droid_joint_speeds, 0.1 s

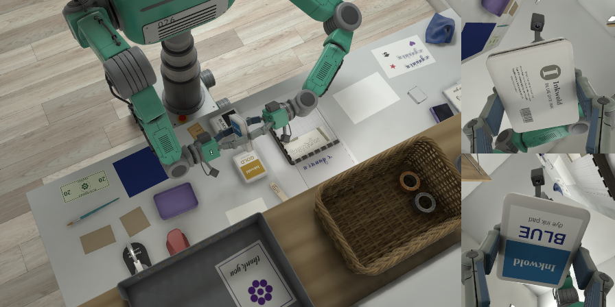R joints 119 -3 5 100 95 -85 -23, 497 -23 178, 2 100 -2, -76 0 -65, 83. L joints 65 38 98 98 -11 -32 38, 497 0 179, -1 -100 1, 76 0 66, 82. Torso joints 243. Base. Camera 970 -370 1368, -33 23 -92, 48 87 4

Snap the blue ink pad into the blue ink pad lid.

[-0.02, -0.04, 0.07, -0.05, 0.03, 0.05, 0.04, 0.39, 0.00, 0.00, 0.00, 0.00, 0.00, 0.00, 0.00, 0.39, 0.000, 0.000, 0.000, 0.00]
